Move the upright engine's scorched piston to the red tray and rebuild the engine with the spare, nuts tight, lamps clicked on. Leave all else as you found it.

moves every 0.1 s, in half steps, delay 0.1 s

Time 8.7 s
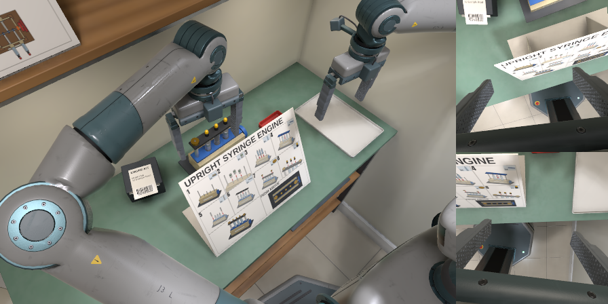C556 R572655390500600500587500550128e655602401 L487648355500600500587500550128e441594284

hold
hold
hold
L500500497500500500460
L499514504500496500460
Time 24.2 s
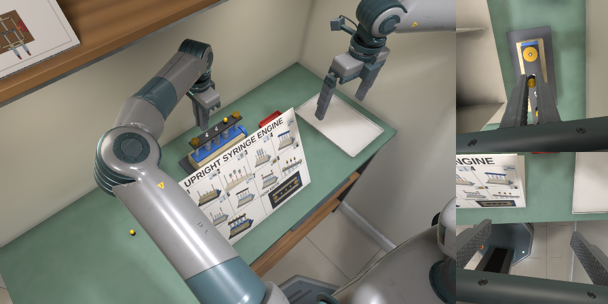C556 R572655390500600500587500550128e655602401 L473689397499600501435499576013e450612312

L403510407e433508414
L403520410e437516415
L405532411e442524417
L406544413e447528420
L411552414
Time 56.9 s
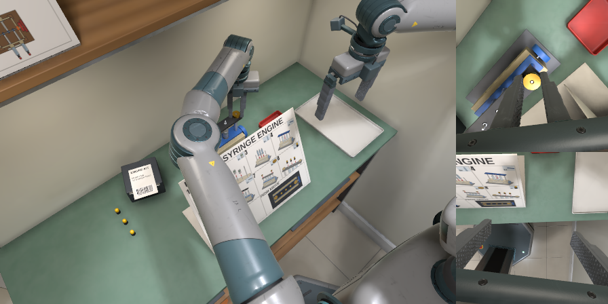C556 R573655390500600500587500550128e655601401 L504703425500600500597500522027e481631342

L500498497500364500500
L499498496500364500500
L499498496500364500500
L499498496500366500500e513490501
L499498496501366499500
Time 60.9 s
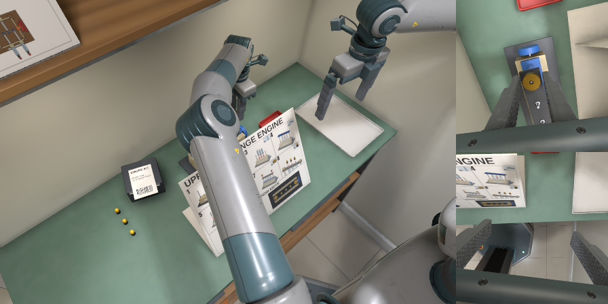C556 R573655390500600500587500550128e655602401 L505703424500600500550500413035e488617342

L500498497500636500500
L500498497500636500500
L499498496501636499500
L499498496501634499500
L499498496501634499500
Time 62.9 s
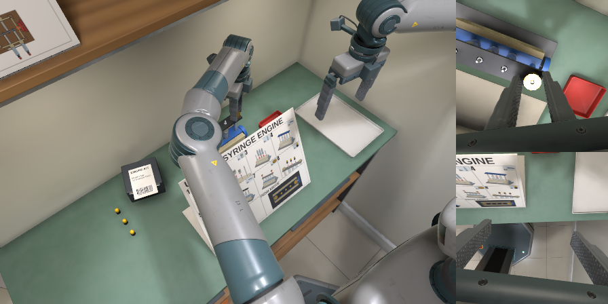C556 R573655390500600500587500550128e655602401 L504703424500600500552500585035e481630342

L500498497501636501500
L500498497500636500500
L500498497500628500500
L499498496500588500500
L500498494500546500500
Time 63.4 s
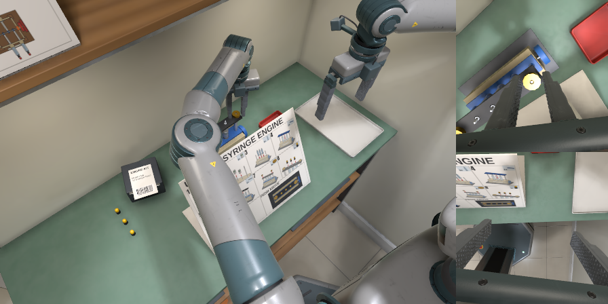C556 R573655390500600500587500550128e655602401 L504703425500600500600500510035e481632342

L499498496
L500498497501504501465
hold
hold
L500498497500498500500
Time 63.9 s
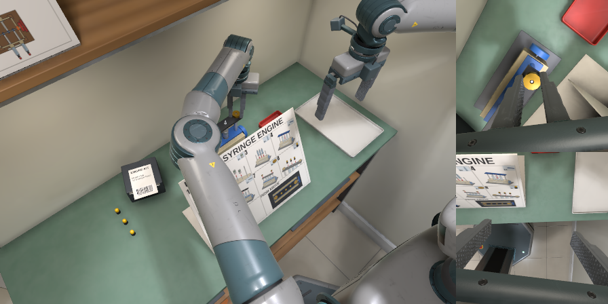C556 R573655390500600500587500550128e655602401 L504703424500600500599500489025e481632342

L500498497500492500500
L500498497500454500500
L500498497500410500500
L500498497500380500500
L500498497500368500500
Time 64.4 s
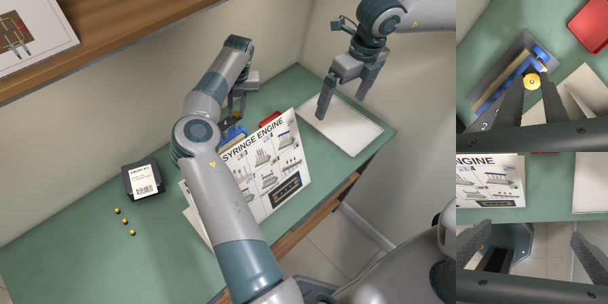C556 R573655390500600500587500550128e655602401 L504703424500600500599500513025e481632342

L500498497500366500500
L499498496500364500500e510488501
L499498496501364499500
L499498496500364500500
L499498496500364500500
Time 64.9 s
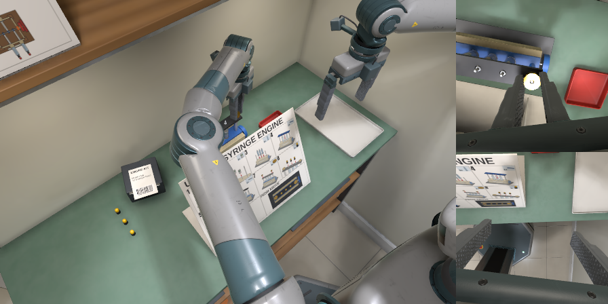C556 R573655390500600500587500550128e655602401 L505703424500600500532500595025e482629342

L499498496500364500500
L499498496500364500500
L499498496500366500500
L499498496501366501500
L499498496501364501500
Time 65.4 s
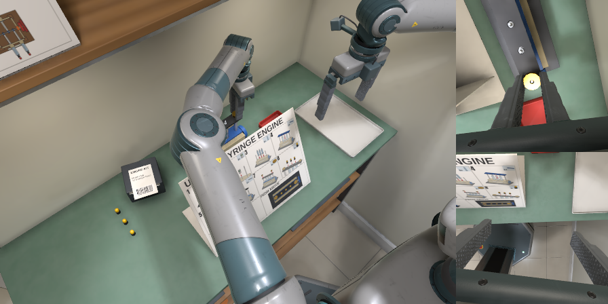C556 R573655390500600500587500550128e655602401 L505703425500600500435500576025e483627342

L500498494500364500500
L500498494500364500500
L500498494500364500500e514486503
L500498494500364500500
L500498494500366500500
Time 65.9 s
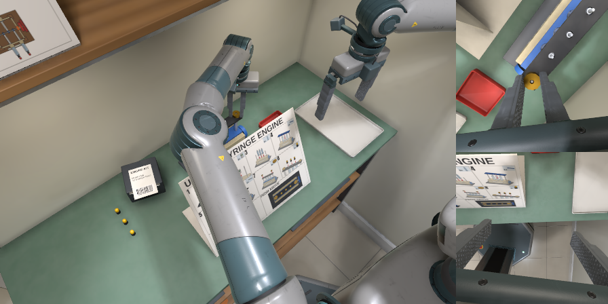C556 R573655390500600500587500550128e655602401 L504703425500600500400500494025e484624342

L500500494500366500500
L500500494500366500500
L500500494500364500500
L500500494500364500500
L501500496500364500500
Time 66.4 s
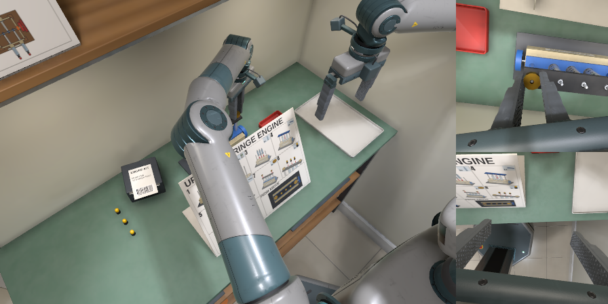C556 R573655390500600500587500550128e655602401 L504703425500600500454500411025e486621342

L501500496500364500500
L501500496500364500500
L501500496500366500500
L501500496500372500500e523488506
L501500496500410500500
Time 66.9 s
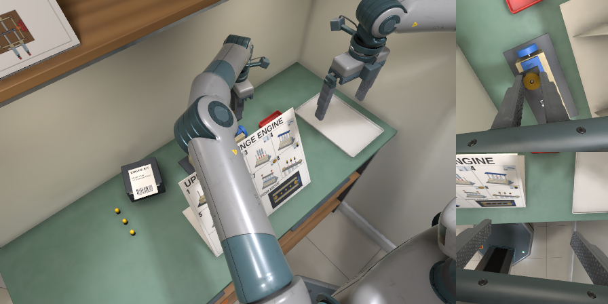C556 R573655390500600500587500550128e655602401 L504703424500600500552500415025e488617342

hold
hold
hold
L500500497500500500500
hold
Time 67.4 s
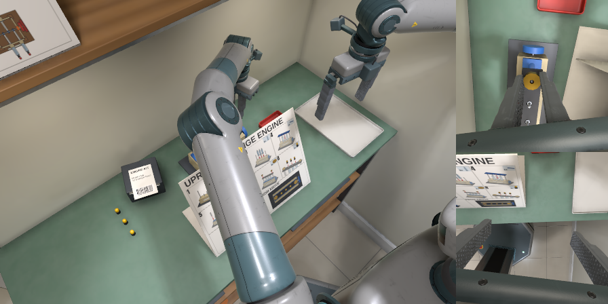C556 R573655390500600500587500550128e655602401 L504703424500600500581500442025e490615342

hold
L500500497500502500510
hold
hold
hold
L499496496500508500500
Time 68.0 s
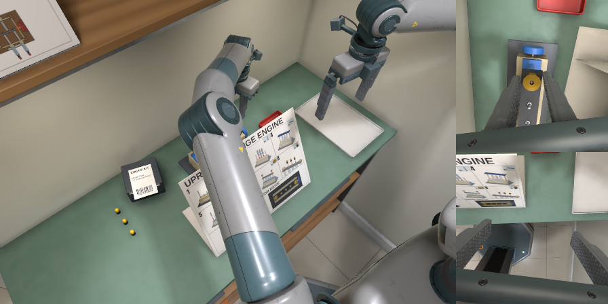C556 R573655390500600500587500550128e655602401 L505703425500600500581500442035e490615342

L499496496500546500500
L499498496500588500500
L499498496500620500500
L499498496500632500500
L500498497501634499500
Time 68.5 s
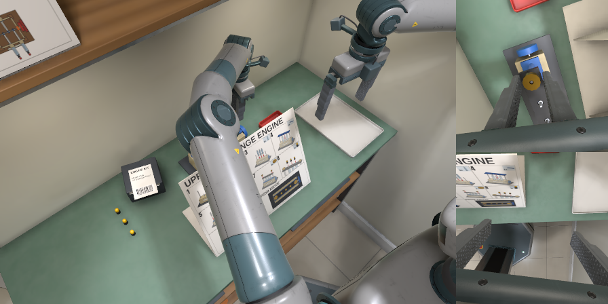C556 R573655390500600500587500550128e655602401 L504703424500600500531500405035e488618342

L501498496500634500500
L500498497500636500500
L500498497501636501500
L499498496501636499500
L499500496501634499500
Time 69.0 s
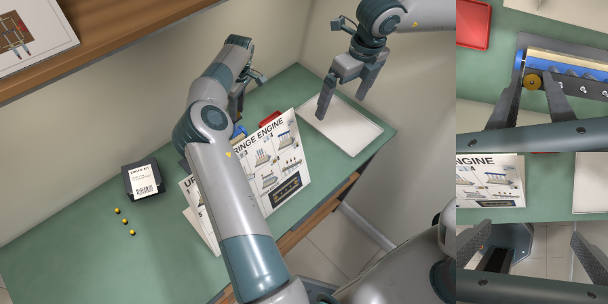C556 R573655390500600500587500550128e655602401 L505703424500600500443500418035e486621342

L499498496500634500500
L500498497500636500500e504516504
L500498497500636500500
L500498497500636500500
L500498497500634500500
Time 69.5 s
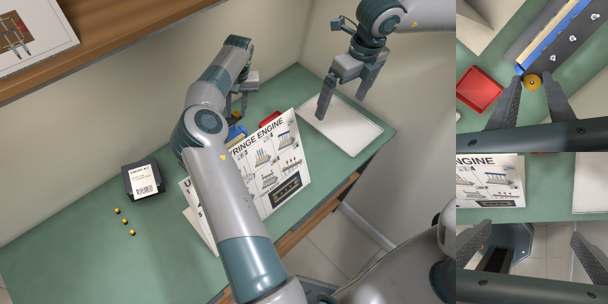C556 R573655390500600500587500550128e655602401 L505703425500600500401500517035e484625342

L499498496500634500500
L499498496500636500500
L499498496500636500500
L500498494500636500500
L500498497500634500500
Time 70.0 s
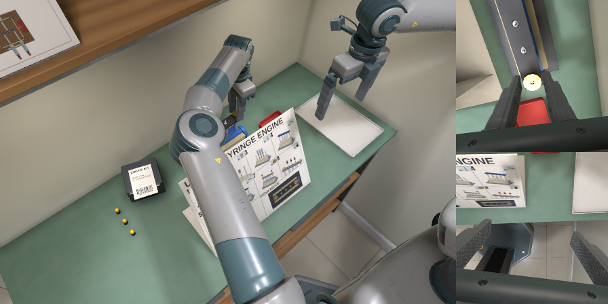C556 R573655390500600500587500550128e655602401 L504703424500600500464500593035e482628342

L500498497500634500500
L500498497500636500500
L499498496500636500500
L500498497500636500500
L500498497500634500500e507508504
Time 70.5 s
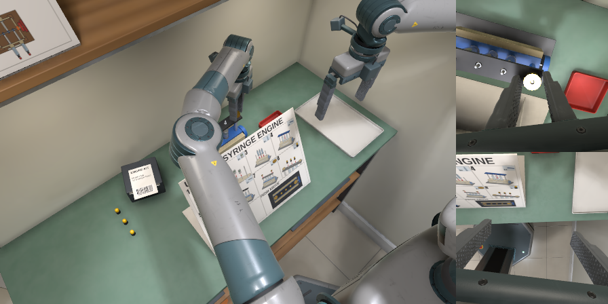C556 R573655390500600500587500550128e655602401 L504703424500600500561500579035e481631342

L500498497500636500500
L500498494500636500500
L500498494500628500500
L499498496500590500500
hold
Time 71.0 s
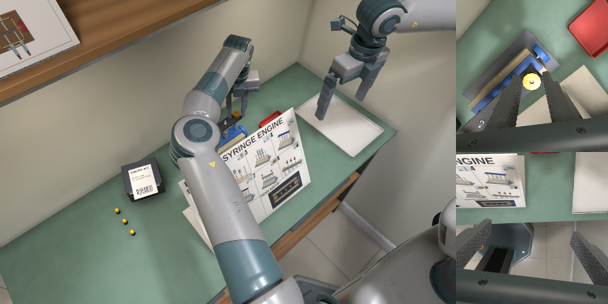C556 R573655390500600500587500550128e655602401 L505703424500600500600500496035e481632342

hold
L500498497501502501465
hold
hold
L500498497500500500500
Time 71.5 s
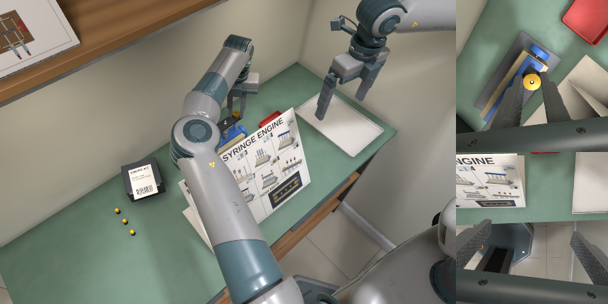C556 R573655390500600500587500550128e655602401 L504703424500600500600500490027e481632342

hold
L500494497
L500492497500492500500
L500492497500458500500
L500492497500416500500
L500492497501388501500
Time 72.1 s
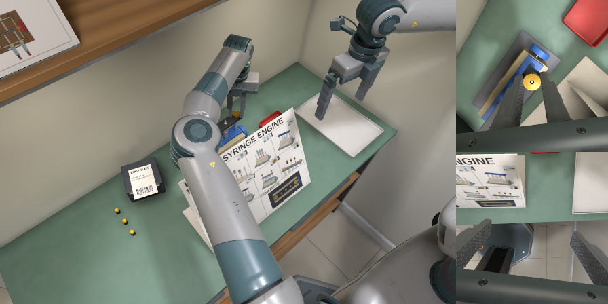C556 R572655390500600500587500550128e655602401 L504703424500600500600500497027e481632342

L499492496501376501500
L499492496500374500500
L499492496500372500500
L499492496501372501500e508488500
L499492496501372501500e510486501
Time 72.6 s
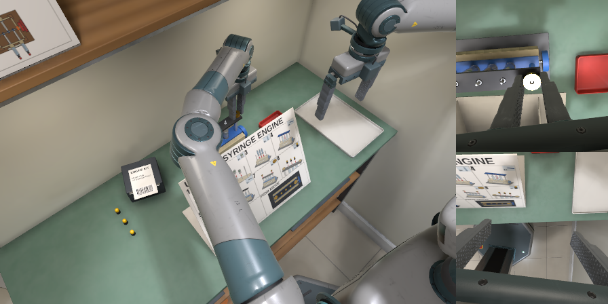C556 R573655390500600500587500550128e655602401 L505703424500600500556500583027e482630342

L499492496501374501500e511488503
L499492496500374500500e511492503
L499492496500374500500
L499492496500372500500
L499492496500372500500
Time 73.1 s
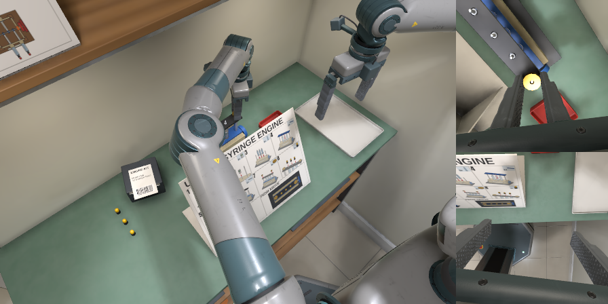C556 R573655390500600500587500550128e655602401 L505703425500600500464500593027e483627342

L500492494500372500500
L500492494500372500500
L500492494500372500500
L500492494500374500500
L500492494500374500500e516488504
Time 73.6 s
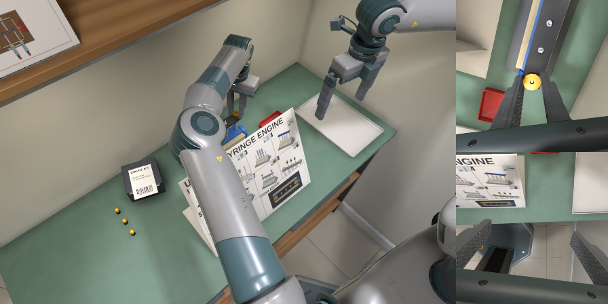C556 R573655391500600500587500550128e655602401 L504703425500600500405500532027e483626342

L500494494500374500500
L499500496500380500500
L499500496500416500500
L500500497500456500500
hold
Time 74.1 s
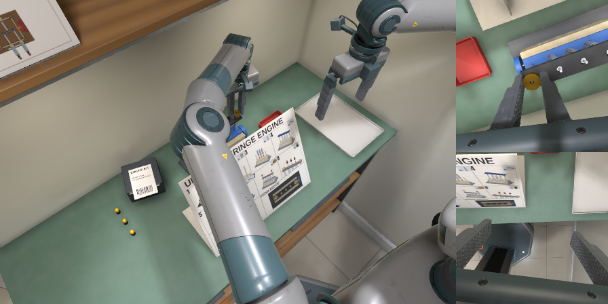C556 R573655390500600500587500550128e655602401 L504702424500600500415500447027e485622342

hold
hold
L499482496
L497464494
L494446489500504500500
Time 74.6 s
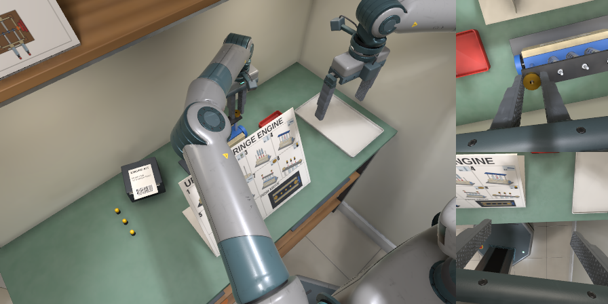C556 R573655390500600500587500550128e655602401 L504700425500600500419500442027e485621341

L487442482500508500500
L470456465500514500500
L452476449500518500500
L430492428500526500500
L416498414500532500500
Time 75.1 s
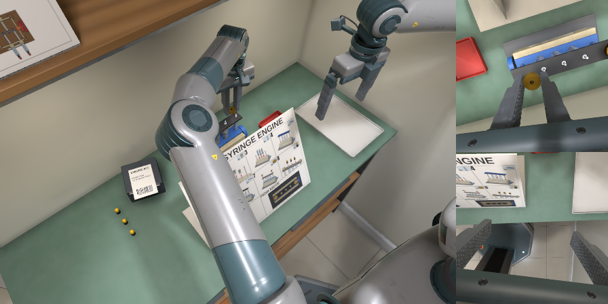C556 R573655390500600500587500550128e655602401 L497692417500600500413500451027e475614334

L409500404499536499500
L409500401499538499500e403488418
L408498400499538499500
L408500400497538500500
L406502401497538500500
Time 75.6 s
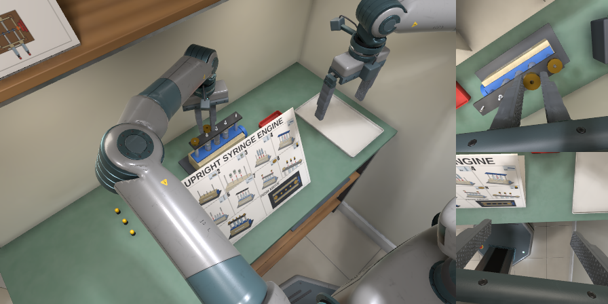C556 R573655390500600500587500550128e655602401 L479693398500600501403500475027e457611319

L408502403499538501500
L408508403500538500500
L409514404500538500500
L409526404499538499500e440524407
L412536407497538500500e447528411
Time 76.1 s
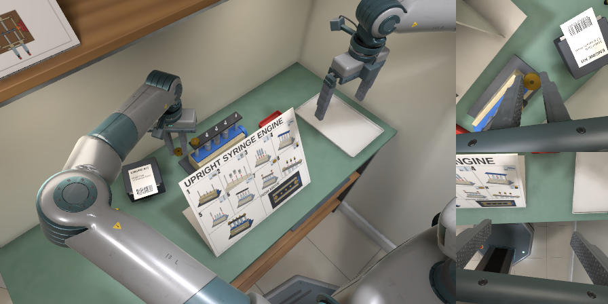C556 R572655390500600500587500550128e655602401 L459695378500600501400500504027e439613297

L413542408499538501500e452534413
L413544408499538501500e456536414
L413544408500538500500e461534414
L415546410500538500500
L411550417500538500500
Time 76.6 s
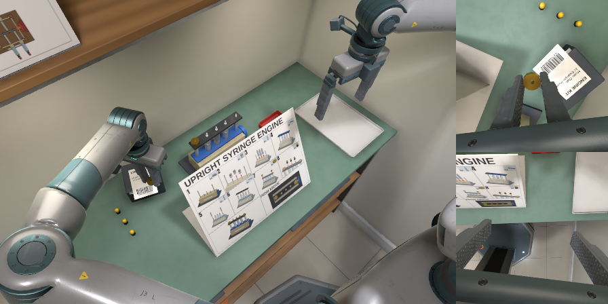C556 R572655390500600500587500550128e655602401 L437706356500600501407500535027e426621272

L409556424499540501500
L404562438499540501500
L404570452499540501500
L402576465500540500500
L404578475500538500500
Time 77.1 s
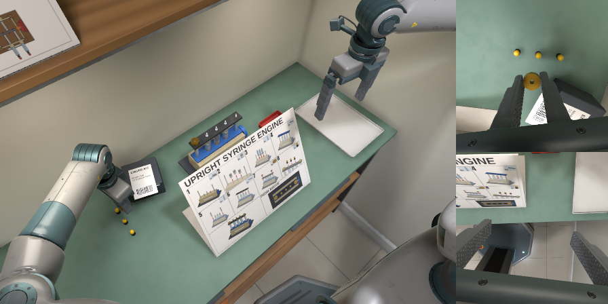C556 R572655390500600500587500550128e655602401 L418718344500600500420500559027e423629261

L414576482501532501500e497540511
L429572489500526503500
L455572495500518503500
L477572497501510501500
L493560499501506501500
